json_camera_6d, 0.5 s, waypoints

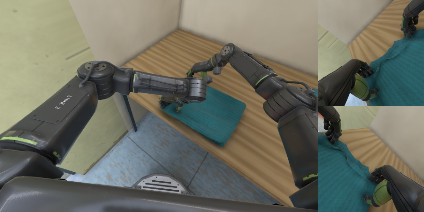R 201 -133 723, 2 59 81, -87 -40 31, 45, tips 15 17 125, 21 77 126, 4 78 126, -13 78 122, -28 79 109. L 66 -1 627, 4 60 80, 65 59 -47, 45, tips 15 -17 125, 21 -77 126, 4 -77 125, -13 -78 122, -27 -79 109. Base. Head 6 54. Camera 542, 0 -58 -82
{"right": {"position": [0.201, -0.133, 0.723], "rotation": [-0.500, 0.705, -0.504, -0.866, -0.396, 0.306], "gripper": 0.045, "thumb": [0.015, 0.017, 0.125], "index": [0.021, 0.077, 0.126], "middle": [0.004, 0.078, 0.126], "ring": [-0.013, 0.078, 0.122], "little": [-0.028, 0.079, 0.109]}, "left": {"position": [0.066, -0.001, 0.627], "rotation": [0.757, -0.540, 0.369, 0.653, 0.593, -0.472], "gripper": 0.045, "thumb": [0.015, -0.017, 0.125], "index": [0.021, -0.077, 0.126], "middle": [0.004, -0.077, 0.125], "ring": [-0.013, -0.078, 0.122], "little": [-0.027, -0.079, 0.109]}, "base": [0.000, 0.000, 0.000], "head": [0.098, 0.950]}

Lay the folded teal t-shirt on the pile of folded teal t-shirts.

{"right": {"position": [0.201, -0.129, 0.729], "rotation": [-0.500, 0.704, -0.504, -0.866, -0.396, 0.306], "gripper": 0.046, "thumb": [0.015, 0.017, 0.125], "index": [0.021, 0.077, 0.126], "middle": [0.004, 0.078, 0.126], "ring": [-0.013, 0.078, 0.122], "little": [-0.027, 0.079, 0.109]}, "left": {"position": [0.066, 0.004, 0.633], "rotation": [0.757, -0.540, 0.368, 0.653, 0.593, -0.472], "gripper": 0.046, "thumb": [0.015, -0.016, 0.125], "index": [0.021, -0.077, 0.126], "middle": [0.004, -0.077, 0.125], "ring": [-0.013, -0.078, 0.122], "little": [-0.028, -0.080, 0.109]}, "base": [0.000, 0.000, 0.000], "head": [0.097, 0.950]}
